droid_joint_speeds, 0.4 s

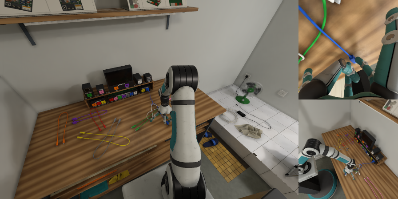R joints 22 38 103 -7 52 161, 494 -204 20, -24 -1 -97, -97 -2 24, 41, tips 0 28 100, 112 -36 130, 17 23 147, -17 23 147, -111 -36 129. Torso joints 631. Base. Camera 18 152 783, 67 -30 -68, -41 -91 0

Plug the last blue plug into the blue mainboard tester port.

[-0.06, 0.02, -0.04, -0.02, 0.11, 0.07, 0.74, 0.000, 0.000, 0.000, 0.000, 0.000, 0.000, 0.000, 0.000, 0.000, 0.000, 0.000, 0.000, 0.000, 0.000, 0.000, 0.000, 0.000, 0.000, 0.000]
